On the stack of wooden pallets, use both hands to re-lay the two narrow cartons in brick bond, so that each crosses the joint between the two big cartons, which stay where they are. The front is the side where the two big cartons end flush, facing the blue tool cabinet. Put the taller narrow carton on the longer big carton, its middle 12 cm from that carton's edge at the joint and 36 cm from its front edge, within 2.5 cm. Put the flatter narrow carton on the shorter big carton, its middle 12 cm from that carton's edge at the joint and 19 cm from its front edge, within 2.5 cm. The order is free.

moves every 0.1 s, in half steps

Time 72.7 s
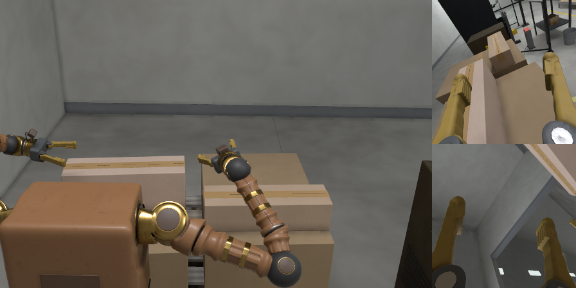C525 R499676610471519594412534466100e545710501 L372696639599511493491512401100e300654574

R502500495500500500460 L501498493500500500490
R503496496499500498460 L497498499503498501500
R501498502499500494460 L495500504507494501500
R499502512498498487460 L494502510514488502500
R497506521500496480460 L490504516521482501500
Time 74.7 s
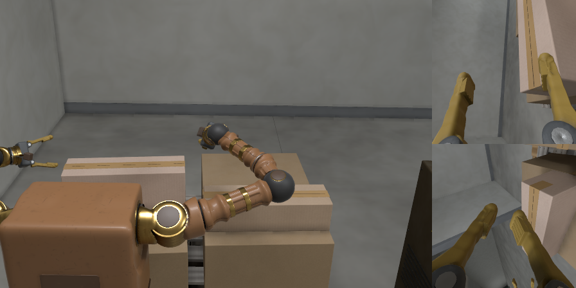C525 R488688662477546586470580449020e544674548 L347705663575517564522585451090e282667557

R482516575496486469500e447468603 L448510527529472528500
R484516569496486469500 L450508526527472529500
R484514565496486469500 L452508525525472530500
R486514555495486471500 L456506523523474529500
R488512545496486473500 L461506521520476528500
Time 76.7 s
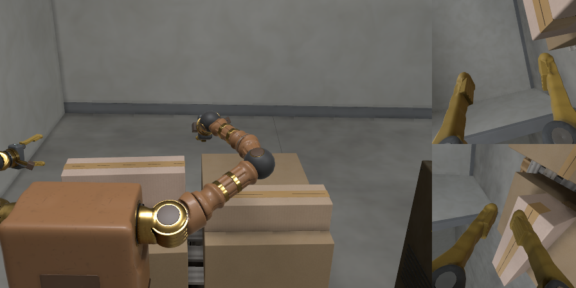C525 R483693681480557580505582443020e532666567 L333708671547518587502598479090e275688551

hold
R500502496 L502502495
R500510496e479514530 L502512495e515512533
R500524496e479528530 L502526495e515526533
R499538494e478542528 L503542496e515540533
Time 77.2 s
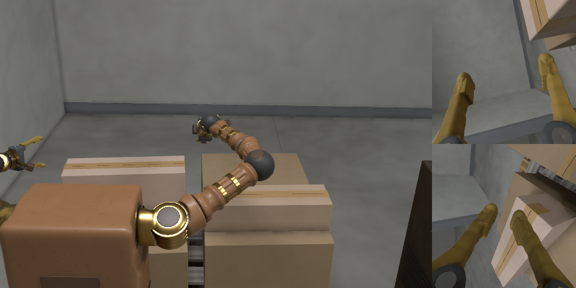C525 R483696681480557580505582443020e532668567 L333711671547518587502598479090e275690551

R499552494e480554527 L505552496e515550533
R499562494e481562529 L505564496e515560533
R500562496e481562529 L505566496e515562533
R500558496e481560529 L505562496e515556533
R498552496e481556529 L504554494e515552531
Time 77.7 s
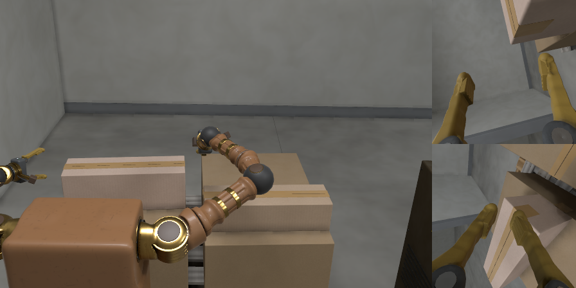C525 R483709682480557580505582443020e532680567 L333724671547518587502598479090e275703551

R499548494e481552529 L504550494e515546531
R499546494e480550527 L504548494e515544531
R499548494e480552527 L505550496e515546531
R498548496e480554527 L505550496e515548531
R498548496e480554527 L504550494e515548531
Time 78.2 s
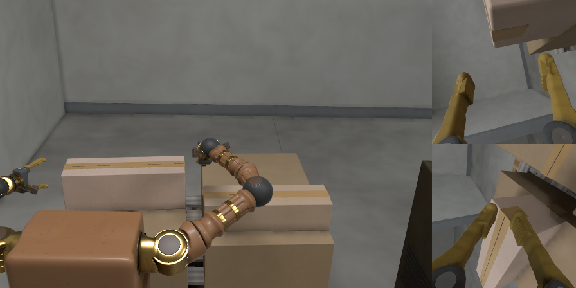C525 R483719682480557580505582443020e532690567 L333734671547518587502598479090e275714551

R499550494e480556527 L502552495e514550529
R499554494e482558526 L504556494e514554529
R499552494e482558526 L505554496e514552529
R500552496e482558526 L505554496e514550529
R500548496e482556526 L505548496e514546529
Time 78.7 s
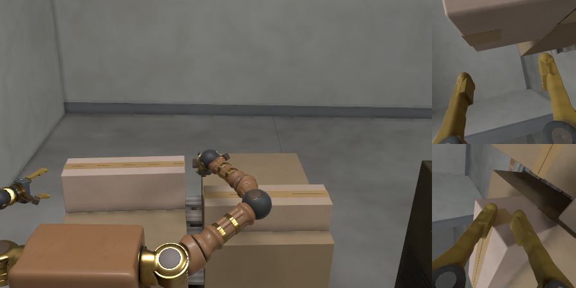C525 R483731681480557580505582443020e532702568 L333746671547518587502598479090e275725551

R500538496e480550527 L504540494e514538529
R500524496e479536525 L504526494e514524529
Re481520525 Le514510529
hold
hold
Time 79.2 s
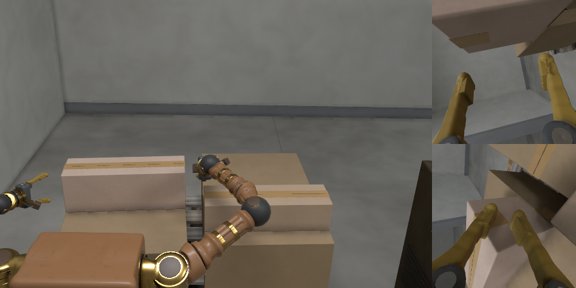C525 R483735681480557580505582443020e531708568 L333750671547518587502598479090e275731551

hold
hold
hold
R482514500 L527510511
R467528505 L549518528
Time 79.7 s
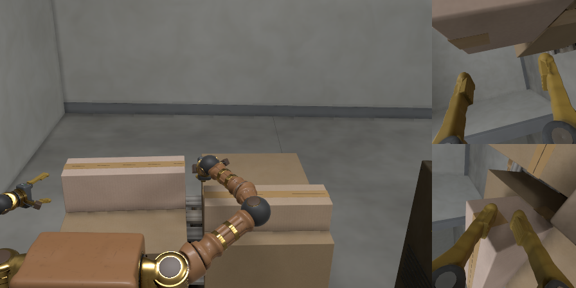C525 R482736682480557580505582443020e531708568 L335750672547518587502598479090e275731552

R451538510 L567524539
R446536508 L568522536
R449522500 L559512521502498499500
R454510495 L545506507
R463502493 L531502501
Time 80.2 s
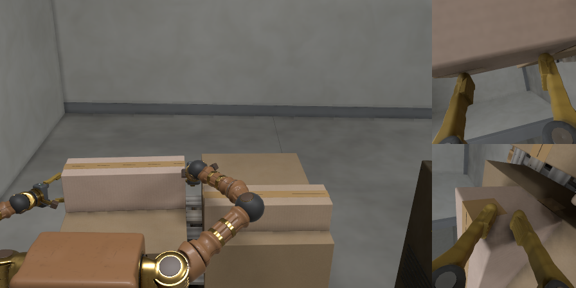C525 R472741683481557580505582443020e527708573 L346754679546517587502598479090e281741563

R472500493 L523498498
R474492492 L523492498
R478484495 L525484497
R487474495498496501500 L528474498
R496464497 L537462498
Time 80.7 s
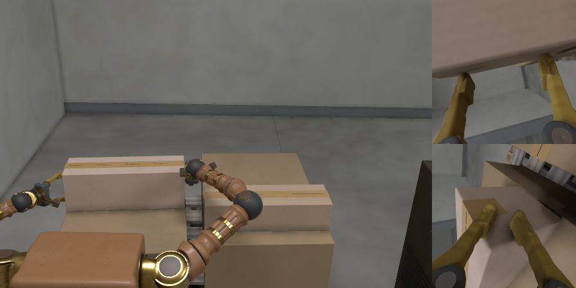C525 R472740684482558579505581442020e525707574 L347753680544519588502598478090e282741563

R507458497 L547456497
R514460496 L552456498
R507468497 L547468496
L536476496
hold
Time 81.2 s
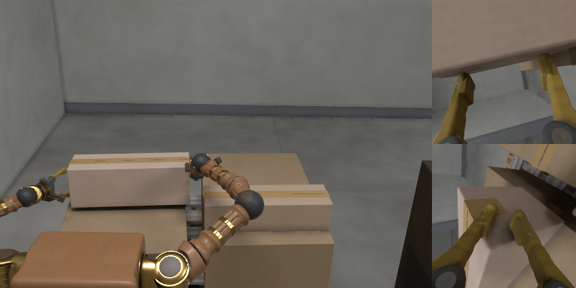C525 R477736685482559579505581441020e526706572 L352749681544519588502597477090e284739567

hold
R482486491
R485488492 L523484492
R495486494 L533482495
R512484497 L550482498
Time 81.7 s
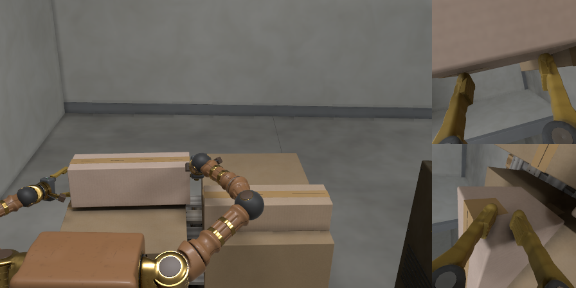C525 R478736685482559579505581441020e526706572 L353748682544519588502597477090e284739567

R536480501 L577478503e549516557
R558478506 L598474507e564522569
R577478508 L618474511506506499500e580526580
R591480510505498502500 L633476515e593526584
R598482511 L640480516506508499500e602522585
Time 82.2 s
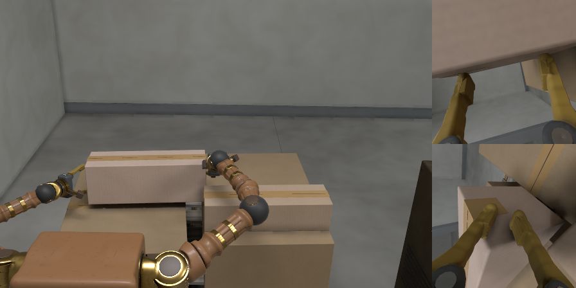C525 R496734688483559579505581441020e530709569 L371747686544519588502597477090e294743577

R603484511 L644480514e609520581
R602486509 L644482509
R603488507 L644484509
R602492505503498501500 L643488508
R600496506 L640492507
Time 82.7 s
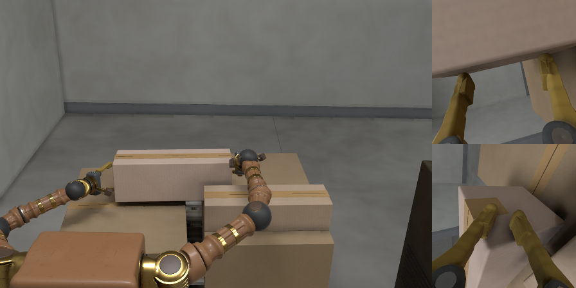C525 R519734691483559579505581441020e532713569 L394747691545519587502597478090e312747591

R588504505 L632500504505508497500
R576506502 L618504502e611518534
R553506499 L596502497e596516525
R531500496 L574496494
R508504494 L551502491
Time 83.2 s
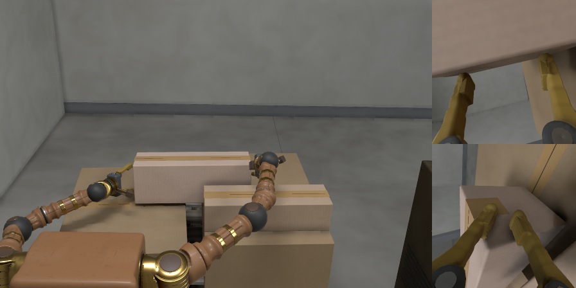C525 R539738694483558580504581441020e529717573 L414750694546518587502598479090e329750597

R492508493 L535512490
R481514492 L525518488
R477510493503496501500 L522520490499504498500
hold
R474500497
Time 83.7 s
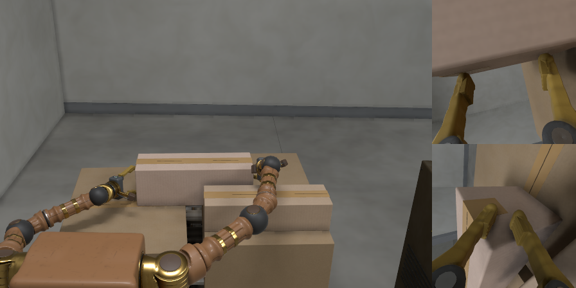C525 R541741693484557580504582442020e530719573 L416752693547516587501598481090e331753596

L519508498
R474498497
hold
hold
hold
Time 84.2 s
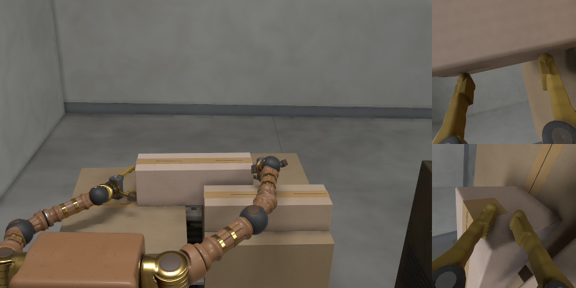C525 R541741693483557580504582442020e530719573 L416752693547517587501598480089e331752597

hold
hold
hold
R477496498
R490492498 L518500496
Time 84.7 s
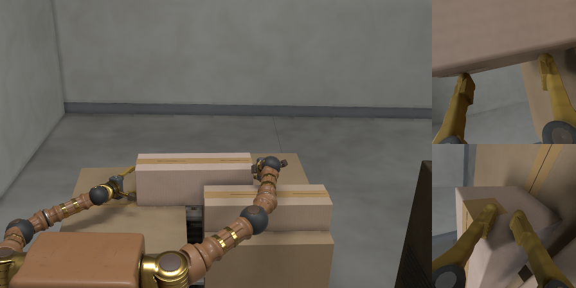C525 R541741693483557580504582442020e530720573 L416752693547517587501598480090e331752597

R509488496 L520498495
R528478485500502500500 L527496496
R546468467504508498500 L533496495
R568458448505514497500 L543496497
R582454435505518497537 L550496498
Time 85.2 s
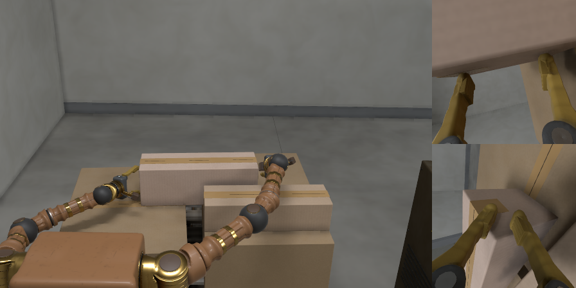C525 R550736690487556582502582443021e530718573 L420752694548517586502598480090e334752598

R588450425505520497500 L555496500
R589452421505520496500 L557496499
R589458416505520496500 L559496499
R588462414505520496500 L559496499e576494506
R586468411505520497500 L558496501e576494502
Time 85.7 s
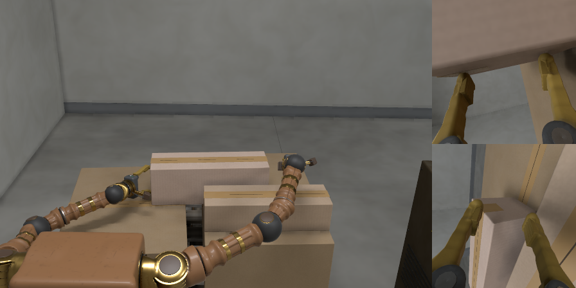C525 R570726674501553585496585447057e540716558 L431752696547517586502598480090e345751599

R585472409505518497500 L560496500e577492499
R585482409505518497500 L560496500500502500500e581488499
R584490407505518497500 L559498499
R584502407507520497500 L557498499
R583514405507520497500 L556498498
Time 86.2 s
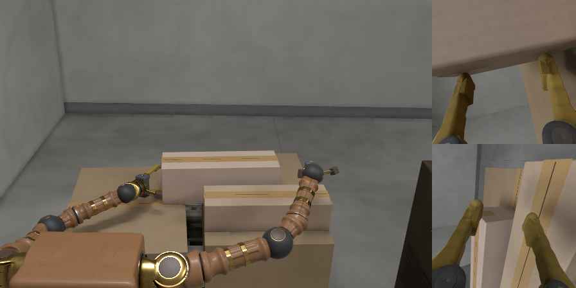C525 R589724655514549586491587452057e546720543 L442752698547517586502598479090e357750599

R582530411507520497500 L561498498
R579546414507520497500 L561498498
R571564420507520497500 L555498499
R563578428507520497500 L544498495
R557592438505518497500 L536498492
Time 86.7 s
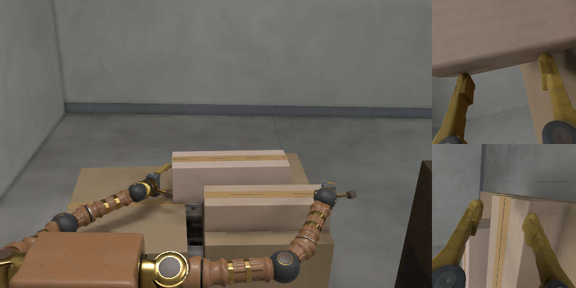C525 R605736639529544585487590458057e550730528 L452752700548517586502598479090e370746598

R550596447506516499500 L524498491
R535584461506512499500 L515498489
R523564474504508498500
R511538486502504499500
R503516492
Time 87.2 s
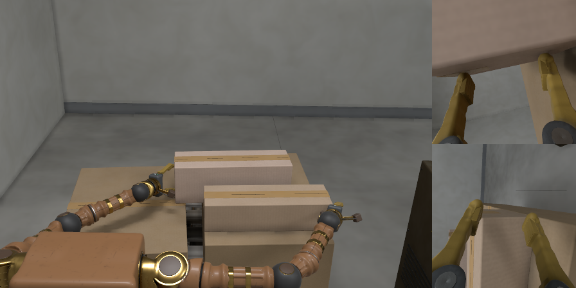C525 R612750633535541584485591462057e550735521 L454752700548517586502598479090e373745597

hold
hold
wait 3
R497500499
hold
hold
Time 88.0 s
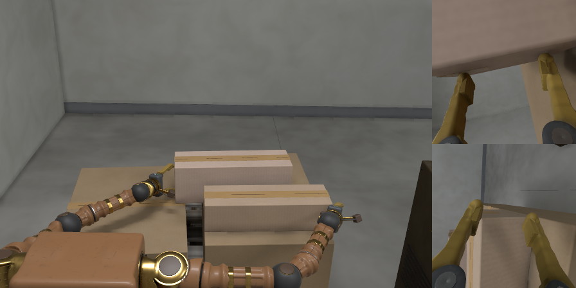C525 R612751633535541584485591462057e550735521 L454752700548517586502598479090e373745597

hold
L500496482495506498500
L495496471488510494490
L488494451482516491460
L482498429474518488460
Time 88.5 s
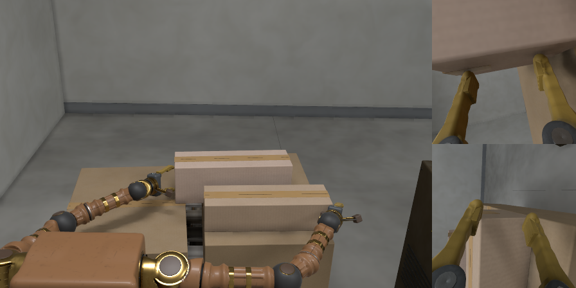C525 R612751633535541584485591462057e550735521 L453751696553521582504596473069e368745599

L486506414467520487467e433504512
L499512405465522488500e445508506
L514516398464524488500e464508504
L528518396464522490500
L544520397463522491500
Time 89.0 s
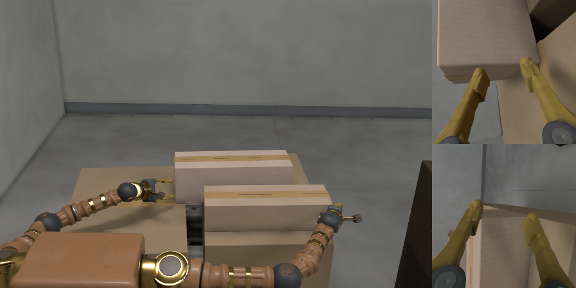C525 R612751633535541584485591462057e550735521 L455754677567533566508586449045e354747600

L561520400463520491500
L578520408463520491500
L587518417465518492500
L578512436471514496500e573496490
L561506456479510499500
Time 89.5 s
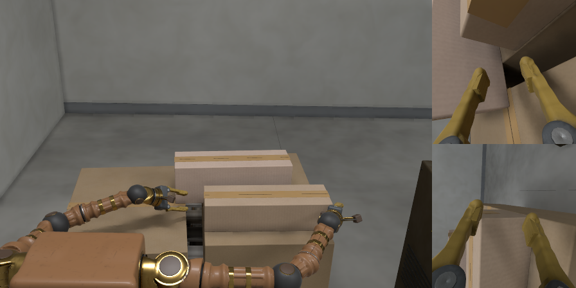C525 R612751633535541584485591462057e550735521 L472757661577543548505570429045e362746600

L534502473488506499500
hold
hold
L499500494
hold
hold
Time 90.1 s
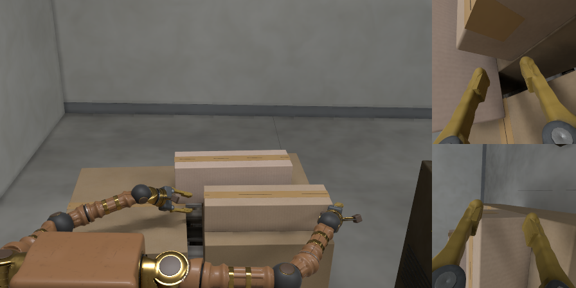C525 R612751633535541584485591462057e550735521 L475758659578544545504567426045e366746599

R502504508 L504500494
R508514521 L509502496
R514524535 L518506496
R518528542 L523508498
R520530546 L528510498
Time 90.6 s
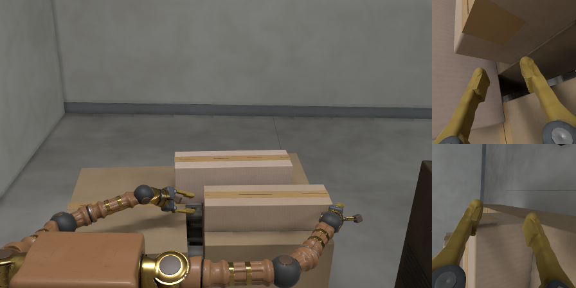C525 R615755639535541584484591462057e550732528 L478759660578544545504567426045e369746598

R518530547 L528508498
R511528541 L530508497
R500522533 L529504495
R477512517 L526502494
R458504504500500500500 L523498492
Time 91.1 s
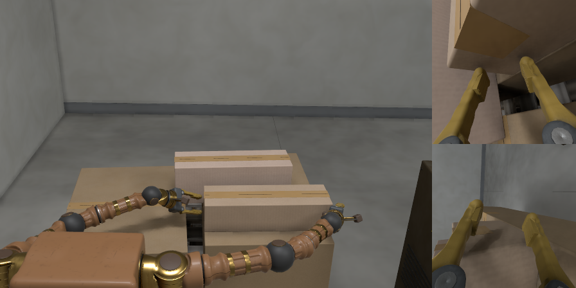C525 R617760648535541584485591462057e548730541 L484761661578544545504567426045e377744596

R450496497500494500500 L506498490
R454494495500488500500 L489498490
R438496505501476502500 L473498486
R426496506499468503500 L459498484499500498500
R417496506499464503500 L454500482
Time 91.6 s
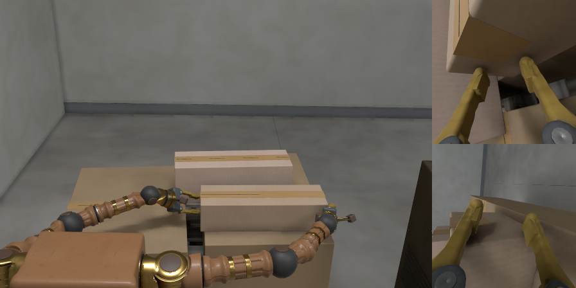C525 R609761648527540587489591461057e549731535 L481761662577545545504567426045e373744597

R413496508499462503500 L452500483
R411496509499460503500 L455500484
R409498508500458504500 L457500485
R410498507501458506500 L457500485499500498500e468522502
R413496508500460509500 L459498484
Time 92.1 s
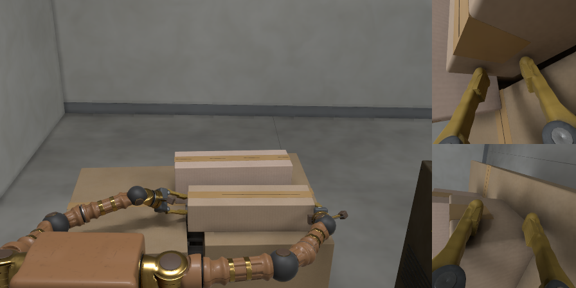C525 R595761648503541591501591459057e550732533 L469761661577545545504567426045e360747600

R411490509499464512500 L455492484
R409480508501470511500 L448482485499498498500
R405464505500476509500 L446464484
R409448503501482506500 L449448482
R422450499500486504500 L462448480
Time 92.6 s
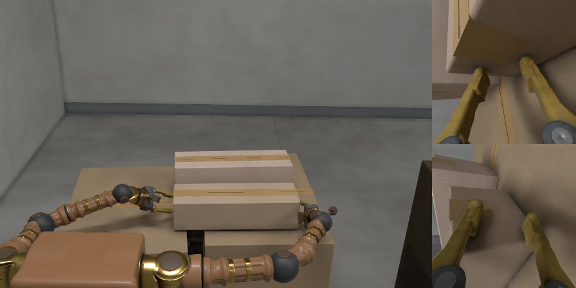C525 R581758649485541590502591459057e550732531 L456758660576546546504567426045e347747600

R434462500502488504500 L474462483
R452476501 L491478486
L505484487
hold
hold
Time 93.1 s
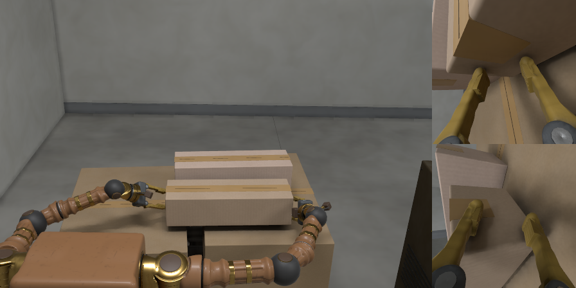C525 R575754649482541589502591458057e550732528 L450754659576546546504567426045e342745600

R477490502
R474490501 L513490485
R463490502501492502500 L502490486
R448490502501490502500 L486490484
R426490502502488504500 L463490482502500495500e472518493
R403490501503484505500 L442490481e455520490
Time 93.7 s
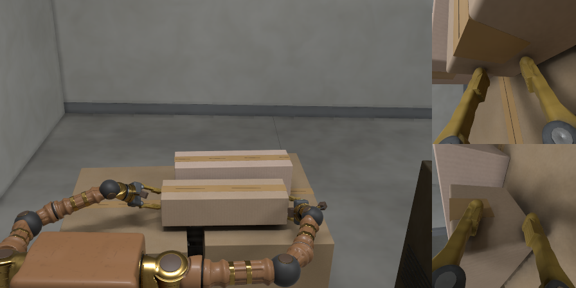C525 R569754649479541589503591459057e550732527 L444754659575546547505567426045e338746599

R385490499503482505500 L424490479e437522483
R371490499501480506500 L410490478500500496500
R365490500501480506500 L404490479
R362492499501478506500 L401492478500500496500
R362492499501478506500 L401492478500500496500
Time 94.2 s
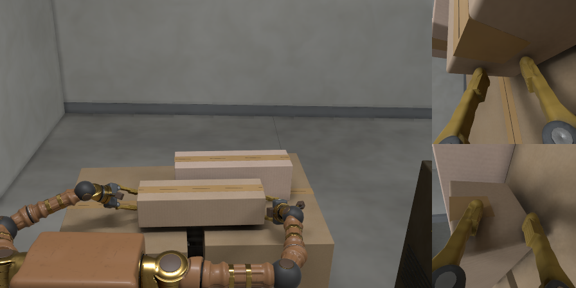C525 R547755649469540586503591459057e550733523 L421754656575546548506567426045e318748593

R362492499502478508500 L401492478e427510462
R364490498501480506500 L402490480500500496500e432510459
R364492498501480506500 L402492480500498496500e435510456
R364496498501480506500 L402496480e438508452
R365502495501478506500 L404502479e444508451
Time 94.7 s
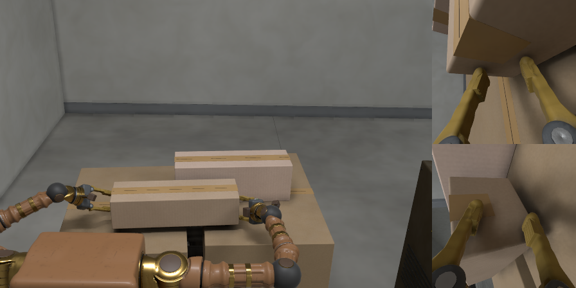C525 R522755649457539582504591459057e550733524 L397754653574546549507567426045e299748582

R372506496501480506500 L412508482
R385510495501482506500 L423512483
R405508496500486504500 L444508484501500497500
R427504495502488504500 L465504488
R449508495 L488510488
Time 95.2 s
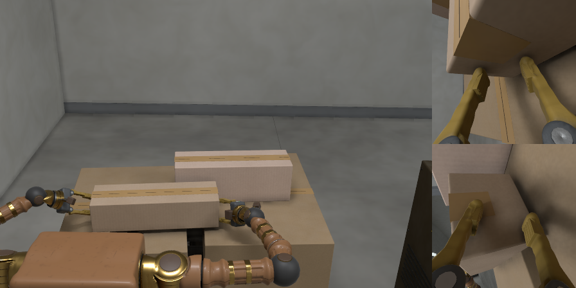C525 R505758648449537578504591459057e550732528 L380757652574546549508567426045e287747570

R467518496 L505520491
R476522496 L514524491
R479516497 L516518492
R480508494 L518508491
hold
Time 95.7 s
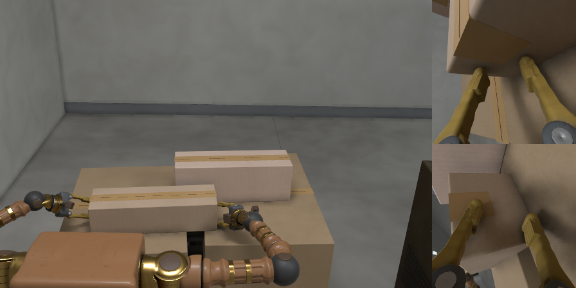C525 R504762648449537578504591460057e550733529 L379761651574545550508567427045e286749568

hold
hold
R502504499 L498504490
R524502500 L479502488
R544488499 L464488484499500498500
